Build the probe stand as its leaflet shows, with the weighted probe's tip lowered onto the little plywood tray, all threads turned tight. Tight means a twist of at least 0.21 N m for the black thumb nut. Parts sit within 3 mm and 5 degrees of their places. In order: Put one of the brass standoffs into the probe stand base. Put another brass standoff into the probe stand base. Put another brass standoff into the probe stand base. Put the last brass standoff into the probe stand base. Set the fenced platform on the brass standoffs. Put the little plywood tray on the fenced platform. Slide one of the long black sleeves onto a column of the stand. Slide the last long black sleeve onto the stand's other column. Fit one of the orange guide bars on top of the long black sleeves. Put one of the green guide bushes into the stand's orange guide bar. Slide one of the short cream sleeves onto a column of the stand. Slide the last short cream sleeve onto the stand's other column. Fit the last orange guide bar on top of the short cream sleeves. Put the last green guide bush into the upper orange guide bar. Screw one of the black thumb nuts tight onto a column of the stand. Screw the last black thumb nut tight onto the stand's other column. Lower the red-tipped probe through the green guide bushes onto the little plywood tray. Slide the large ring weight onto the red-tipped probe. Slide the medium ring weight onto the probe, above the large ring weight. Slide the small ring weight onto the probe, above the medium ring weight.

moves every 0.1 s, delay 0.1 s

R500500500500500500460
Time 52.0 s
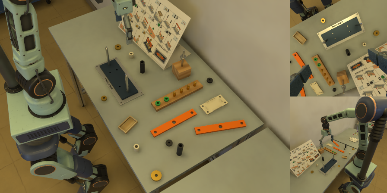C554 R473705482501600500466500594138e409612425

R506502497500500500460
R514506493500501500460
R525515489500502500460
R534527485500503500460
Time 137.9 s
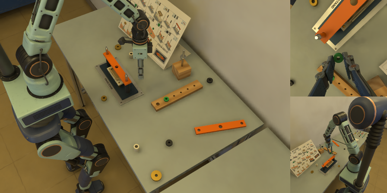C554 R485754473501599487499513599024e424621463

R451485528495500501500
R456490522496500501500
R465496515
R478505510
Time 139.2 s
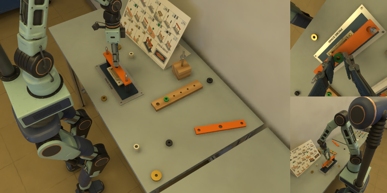C554 R461753486500598480499520598024e414619466

R501506502499500501500
R500505501499500501500
R500503500
R500502501
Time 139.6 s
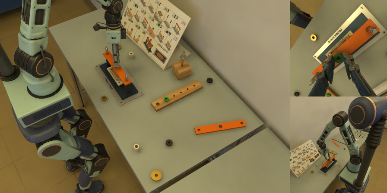C554 R461755486499598478498522598024e415620468

R500501502
R500501502501500500500
R500502501502500500500
R500502499505500500500
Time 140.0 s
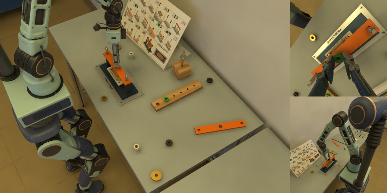C554 R461755487500598480498520598024e416620468

R500503498509500500500
R500503497512500500500
R500503497512500500500
R500503498508500500500
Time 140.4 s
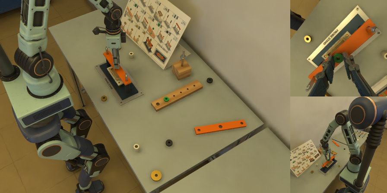C554 R461757485500600496498504600024e416617461

R500503499
R500502500
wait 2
R500500500
hold
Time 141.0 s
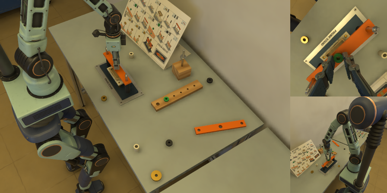C554 R461757485500600498498502600024e416617460

hold
hold
R500500500500500500510
R500500500500500500509
hold
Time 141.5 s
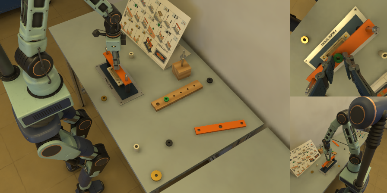C554 R461757485499600498498502600026e416617460

hold
R500499500
R500491500
R501484503500500500505
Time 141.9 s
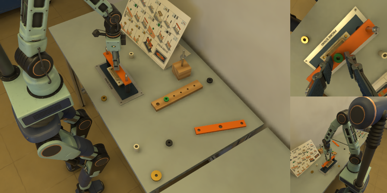C554 R461757485499600498498502600033e416617460

R505485513
R511492525500501500500
R515502538
R518510546501501500500
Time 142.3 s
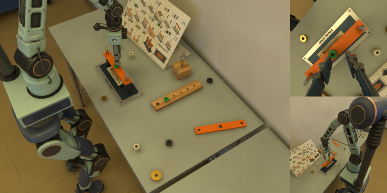C554 R464751493500600498499502600038e416618463

R519520549
R519526548
R518529545501501499500
R516528540502501499500
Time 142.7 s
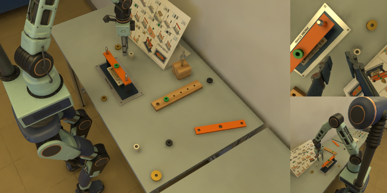C554 R472760514499600498500502600038e427629479

R510525525
R505521511
R501512503
hold
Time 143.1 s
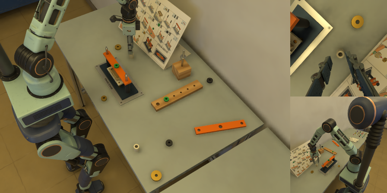C554 R476770524499600499501501600038e432636485

hold
hold
R501510501
R502521502
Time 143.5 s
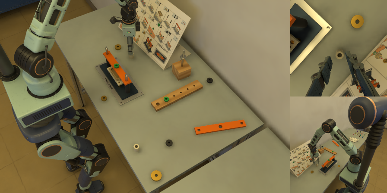C554 R476771524500600500501500600038e432637486

R501525502
R501521501
R500512499
R500504499
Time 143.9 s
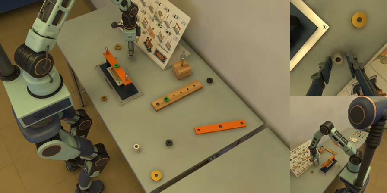C554 R476781524500600500501500600038e436642489

hold
R500500500500500500476
hold
hold
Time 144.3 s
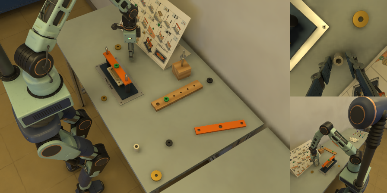C554 R476781524500600500501500600037e436642489

hold
hold
hold
hold
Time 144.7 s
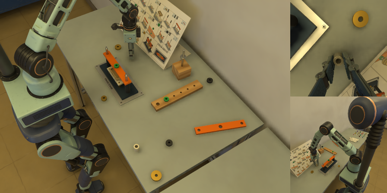C554 R476781524500600500501500600023e436642489

hold
R497490498
R494479496
R487467492
R481459488
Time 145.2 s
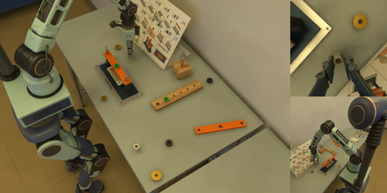C554 R473773522500600500501500600023e431636485

R476453486499499500500
R473452484
R471453482499499501500
R471454482
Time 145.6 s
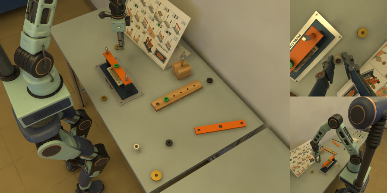C554 R462752515501600501499499600023e416621471

R470461482499499501500
R471471482
R476488485
R484501490
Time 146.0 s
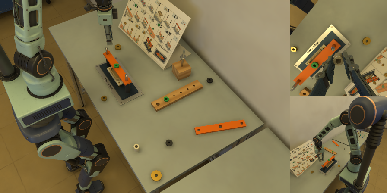C554 R450740508501600500499500600023e405614457

R492505496
hold
hold
R500500500
R500501500
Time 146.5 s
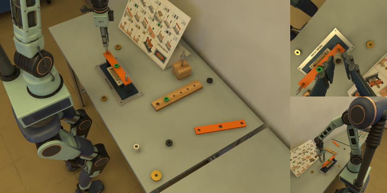C554 R448741506500600500499500600023e404614457

R500506500
R499511499
R499512499
R500512500
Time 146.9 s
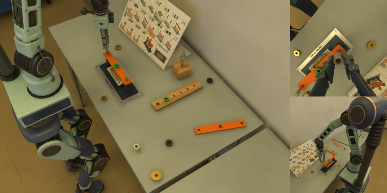C554 R448744506500600500499500600023e405614458

R500519500
R500525500
R500521500
R501514500
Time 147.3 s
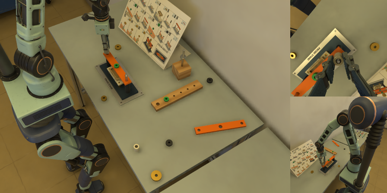C554 R448754506500600500498500600023e410617465

R500506500
R500502500
hold
hold
R500501500500500500510
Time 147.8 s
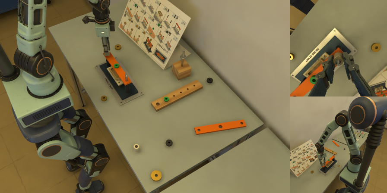C554 R448756506500600500499500600023e411618466

R500501500500500500509
hold
hold
R500493500
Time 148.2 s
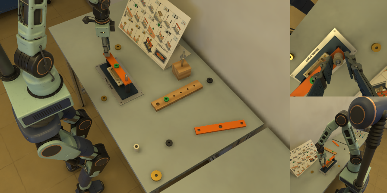C554 R448756506500600500499500600032e411618466

R500483500
R501474497
R503470491
R507476478500499500506
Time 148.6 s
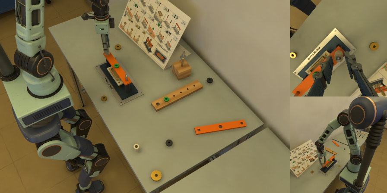C554 R448747505500600500499500600032e406615459

R512488461
R515498448500498500500
R517503443500498500500
R518505440499498500500
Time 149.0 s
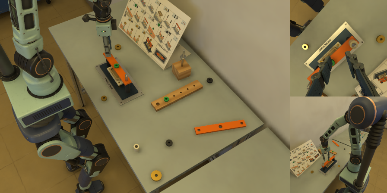C554 R454743487500600501496499600038e403612448

R518507441499497500500
R518508441499497500500
R518509441499497500500
R519511440499497500500
